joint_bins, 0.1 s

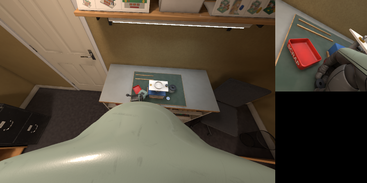R joints -5 -11 107 -22 -66 39, 497 -19 31, 0 0 -100, 86 -51 0, 21, tips 18 36 148, 31 76 150, 8 77 150, -13 51 67. Torso joints 833. Camera 95 3 915, 47 2 -88, 4 -100 0

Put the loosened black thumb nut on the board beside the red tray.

128 128 128 128 128 128 69 129 125 128 128 131 128 128 131 128 128 127 131 128
